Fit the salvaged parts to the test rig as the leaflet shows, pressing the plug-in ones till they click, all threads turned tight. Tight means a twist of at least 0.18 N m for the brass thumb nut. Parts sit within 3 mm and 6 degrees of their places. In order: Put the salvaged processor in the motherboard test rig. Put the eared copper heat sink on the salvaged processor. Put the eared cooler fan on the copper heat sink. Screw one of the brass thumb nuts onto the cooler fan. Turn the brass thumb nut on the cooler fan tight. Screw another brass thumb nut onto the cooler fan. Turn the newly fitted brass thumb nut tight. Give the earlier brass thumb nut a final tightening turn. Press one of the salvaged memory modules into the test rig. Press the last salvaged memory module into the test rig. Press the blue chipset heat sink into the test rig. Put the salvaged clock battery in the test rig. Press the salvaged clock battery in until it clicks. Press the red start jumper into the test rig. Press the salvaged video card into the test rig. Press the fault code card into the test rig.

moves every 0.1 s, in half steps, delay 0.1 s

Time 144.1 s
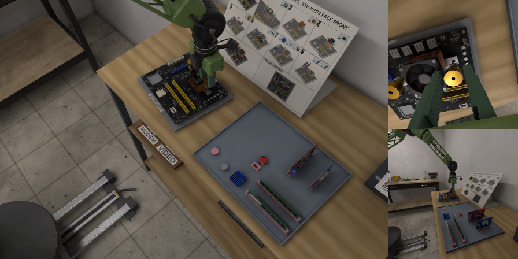C557 R494697417500600500559500419032e414556386

R500500500500426500500
R500500500500422500500
R500500500500422500500
R500500500500422500500
R500500500500422500500
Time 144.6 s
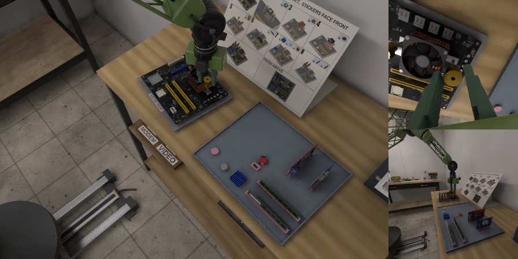C557 R494697417500600500598500479032e414556386

R500500500500422500500
R500500500500420500500
R500500500500420500500
R500500500500422500500
R500500500500422500500
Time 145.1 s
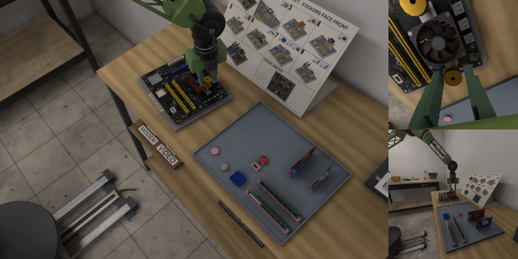C557 R494697417500600500585500553032e414556386

R500500500500422500500
R500500500500422500500
R500500500500422500500
R500500500500422500500
R500500500500422500500
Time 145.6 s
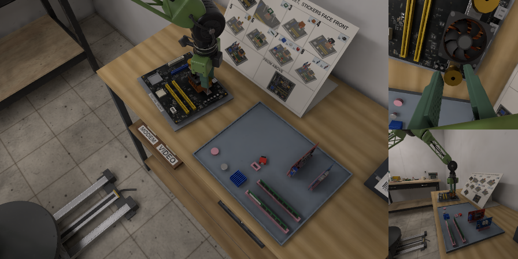C557 R494697417500600500525500597032e414556386

R500500500500420500500
R500500500500420500500
R500500500500422500500
R500500500500422500500
R500500500500422500500
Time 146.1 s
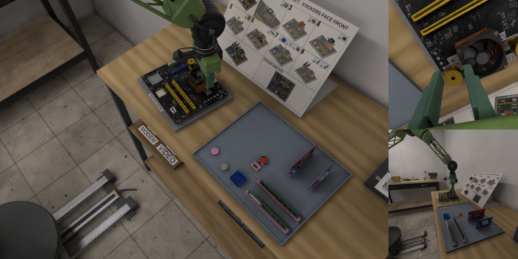C557 R494697417500600500451500587032e414556386

R500500500499422498500
R500500500499422498500
R500500500500422500500
R500500500498422501500
R500500500498422501500
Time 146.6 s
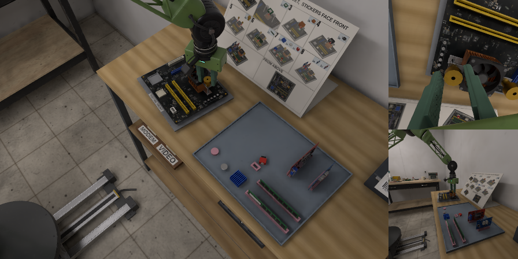C557 R495697417500600500405500530032e414556386

R501500502500420500500
R500500500500420500500
R500500500500422500500
R500500500500422500500
R500500500500422500500
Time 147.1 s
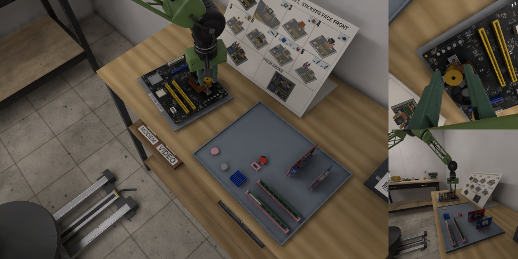C557 R495697417500600500411500455032e414556386

R500500500500422500500
R500500500500422500500
R500500500500422500500
R500500500500422500500
R500500500500420500500
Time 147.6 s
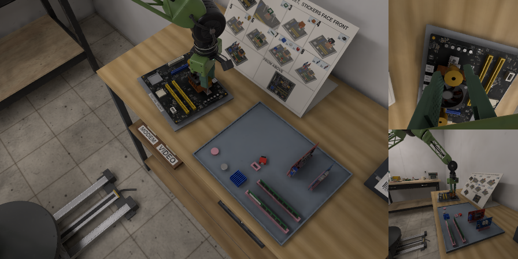C557 R494697417500600500466500406032e414556386

R500500500500422500500
R500500500500450500500
R500500500500482500500
hold
hold
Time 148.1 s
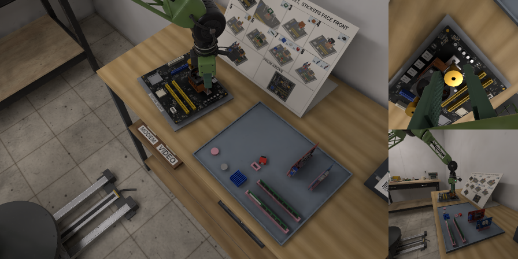C557 R495697417500600500504500400032e414556386

R500500500500500500468
hold
hold
hold
hold
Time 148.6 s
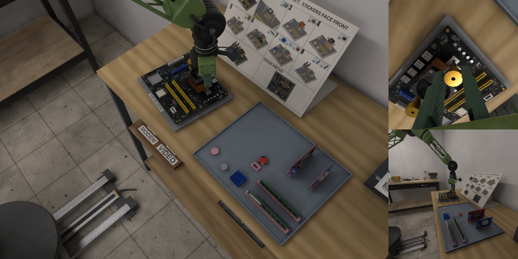C557 R495697417500600500504500400024e414556386

hold
R500500500500514500500
R500500500500544500500
R500500500500568500500
R500500500500578500500
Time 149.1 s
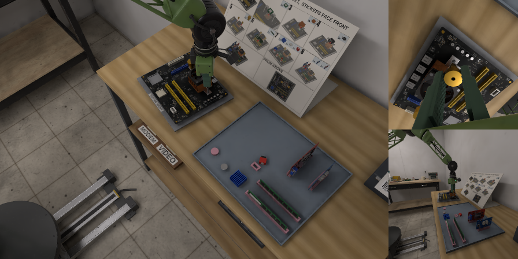C557 R495697417500600500474500403024e414556386

R500500500500580500500
R500500500500578500500
R500500500500578500500
R500500500500578500500
R501500502500578500500
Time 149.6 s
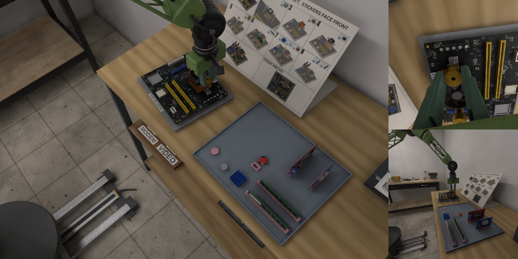C557 R494697417500600500415500448024e414556386

R501500502500580500500
R501500502500580500500
R501500502500578500500
R501500502500578500500
R501500502500578500500
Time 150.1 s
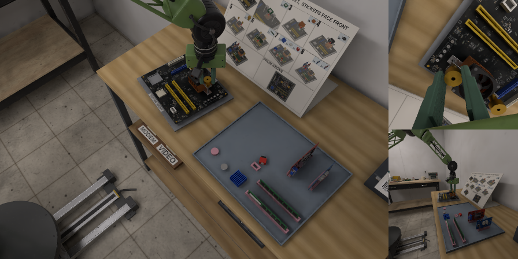C557 R494697417500600500402500522024e414556386

R501500502500578500500
R501500502500578500500
R501500502500580500500
R501500502500580500500
R501500502500578500500
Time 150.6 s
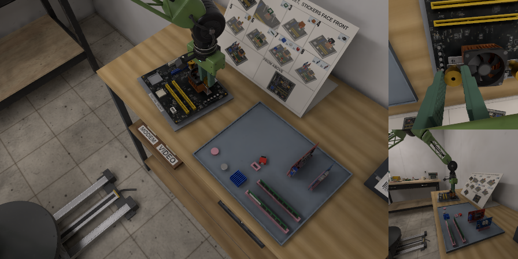C557 R494697417500600500445500583024e414556386

R501500502500578500500
R503500501500578500500
R503500501500578500500
R503500501500578500500
R501500502500580500500
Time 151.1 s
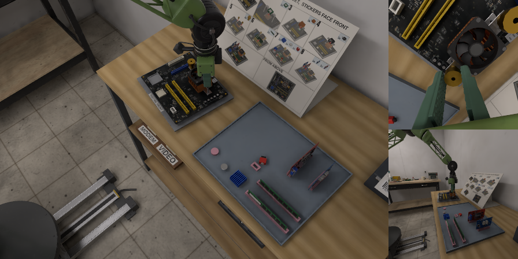C557 R494697417500600500517500599024e414556386

R503500501500580500500
R503500501500578500500
R502500499500578500500
R502500499500578500500
R502500499500578500500
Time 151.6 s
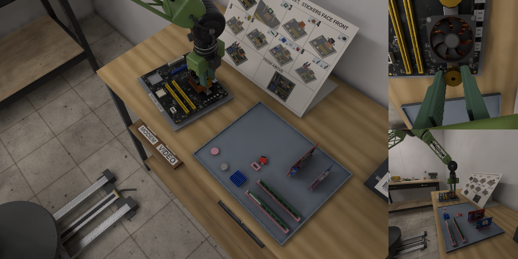C557 R494697417500600500580500560024e414556386

R502500499500580500500
R502500499500580500500
R502500499500578500500
R500500500500578500500
R500500500500578500500
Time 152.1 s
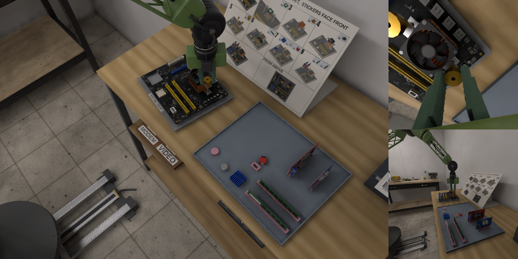C557 R494697417500600500599500488024e414556386

R502500499500578500500
R502500499500580500500
R500500500500580500500
R500500500500578500500
R500500500500560500500
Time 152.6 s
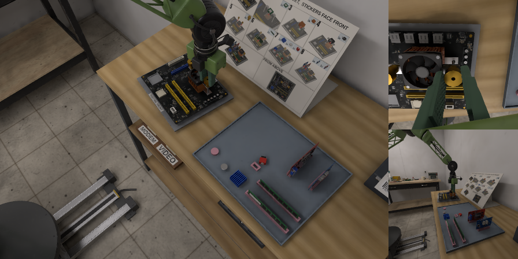C557 R494697417500600500563500423024e414556386

R500500500500528500500
hold
hold
R500500500500500500510
R500500500500500500508
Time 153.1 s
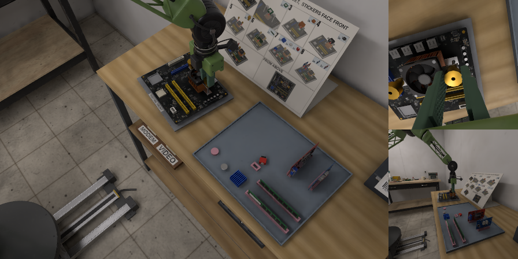C557 R495697417500600500553500415025e414556386

hold
hold
R500500500500494500500
R500500500500466500500
R500500500500436500500
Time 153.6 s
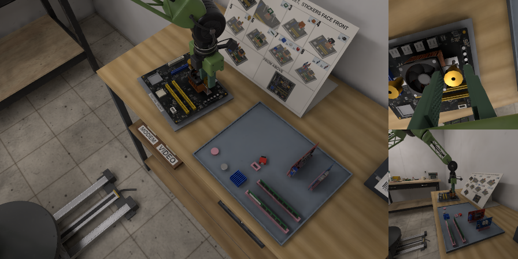C557 R494697417500600500562500422032e414556386

R500500500500422500500
R500500500500420500500
R500500500500420500500
R500500500500420500500
R500500500500420500500
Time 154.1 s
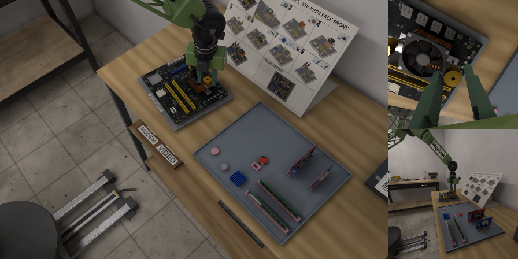C557 R494697417500600500599500487032e414556386

R500500500500420500500
R500500500500420500500
R500500500500420500500
R500500500500420500500
R500500500500420500500
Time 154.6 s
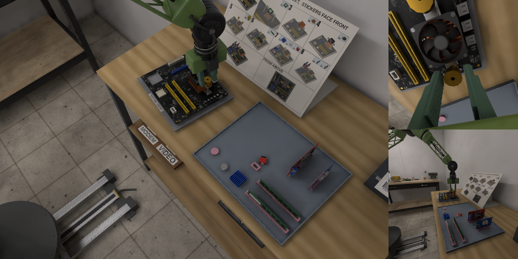C557 R494697417500600500580500560032e414556386

R500500500500420500500
R500500500500420500500
R500500500500420500500
R500500500500420500500
R500500500500420500500
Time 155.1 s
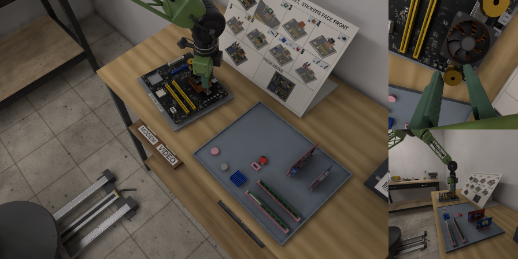C557 R494697417500600500515500599032e414556386

R500500500500420500500
R500500500500422500500
R500500500500422500500
R500500500500420500500
R500500500499420498500
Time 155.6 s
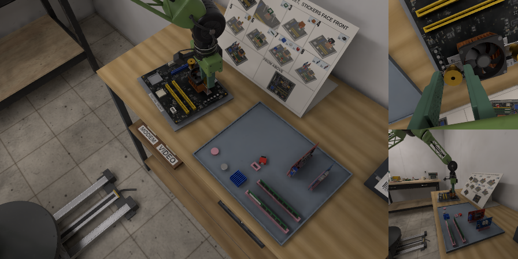C557 R494697417500600500442500581032e414556386

R500500500499420498500
R500500500500420500500
R500500500500420500500
R500500500500420500500
R500500500498420501500
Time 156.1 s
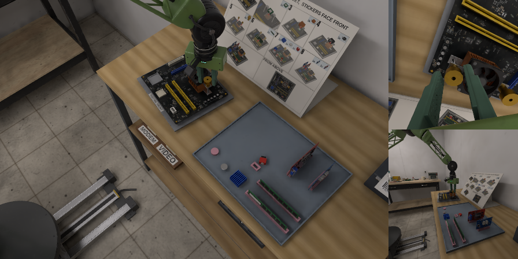C557 R495697417501600500401500517032e414556386

R500500500498420501500
R500500500500420500500
R500498500500420500500
R500500500500420500500
R500502500500420500500
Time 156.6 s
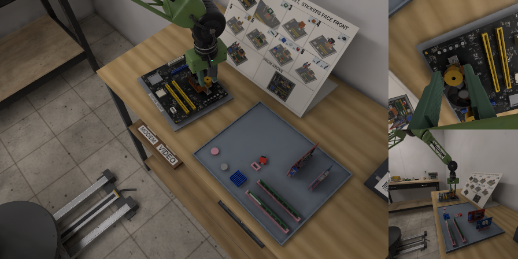C557 R495697417500600500418500443032e414556386

R500500500500420500500
R500500500500432500500
R500500500500462500500
hold
hold
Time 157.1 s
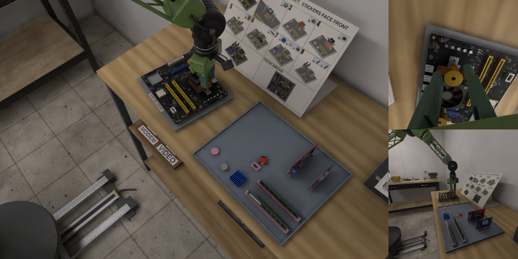C557 R495697417500600500453500412032e414556386

R500500500500500500468
hold
hold
hold
R500500500500502500500
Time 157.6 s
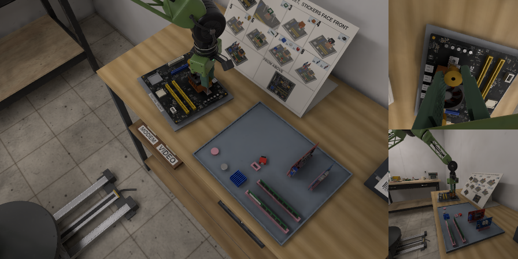C557 R494697417500600500453500411024e414556386

R500500500500524500500
R500500500500558500500
R500500500500576500500
R500500500500578500500
R501500502500578500500
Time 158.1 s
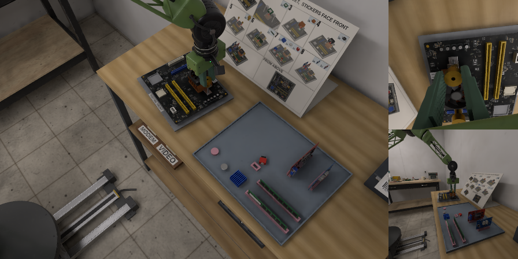C557 R494697417500600500416500446024e414556386

R501500502500580500500
R501500502500580500500
R501500502500580500500
R501500502500580500500
R501500502500578500500
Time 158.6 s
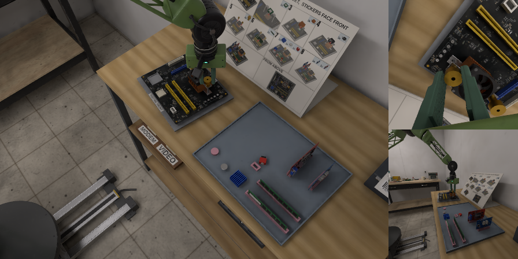C557 R494697417500600500402500521024e414557386

R501500502500578500500
R501500502500580500500
R501500502500580500500
R501500502500580500500
R501500502500580500500
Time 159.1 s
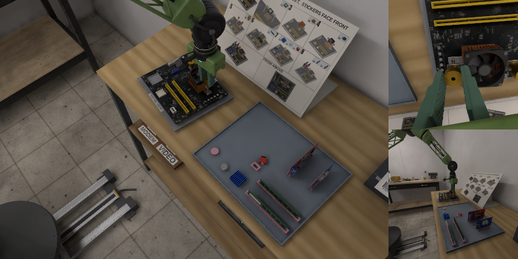C557 R494697417500600500444500583024e414556386

R501500502500578500500
R501500502500578500500
R503500501500580500500
R503500501500580500500
R503500501500580500500
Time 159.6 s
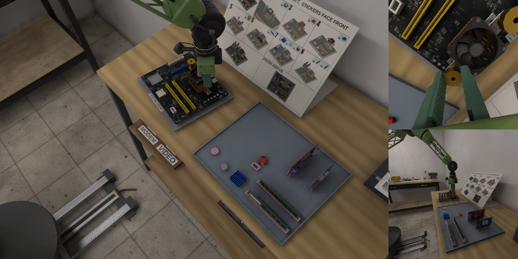C557 R494697417500600500517500599024e414557386

R501500502500580500500
R503500501500580500500
R502500499500580500500
R502500499499580498500
R502500499499580498500
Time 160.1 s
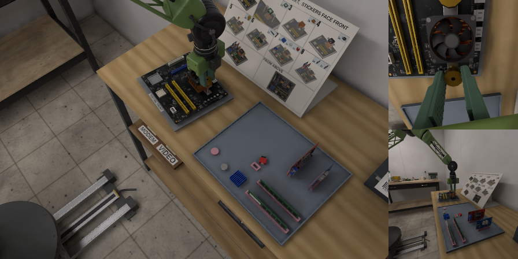C557 R494697417500600500580500559024e414556386

R501500502500580500500
R500500500502580499500
R500500500502558499500
R500500500500526500500
hold
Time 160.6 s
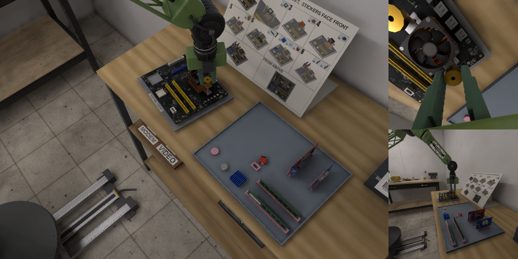C557 R494697417500600500600500508025e414556386

hold
R501500502500500500510
R501500502500500500508
hold
hold
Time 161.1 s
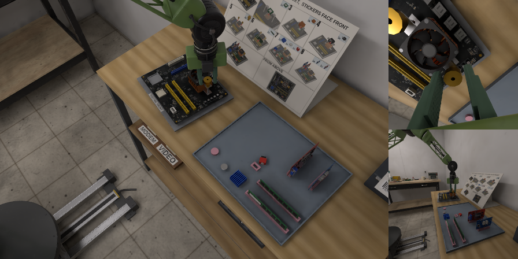C557 R495697417500600500600500508033e414557386

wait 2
R500490500
R498478501
R496464505500492500500
R491462512500480500500
R485472523500464500500
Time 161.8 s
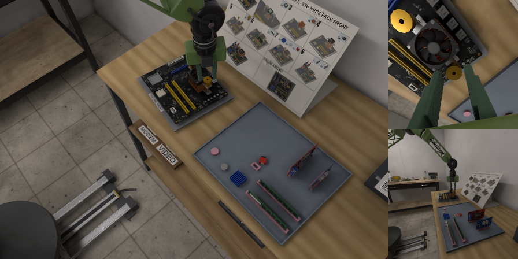C557 R494691419501600500599499515033e412552386

R480488533500448500500
R477500539500440500500
R475504540500438500500
R473504541498436501500
R475506540498436501500
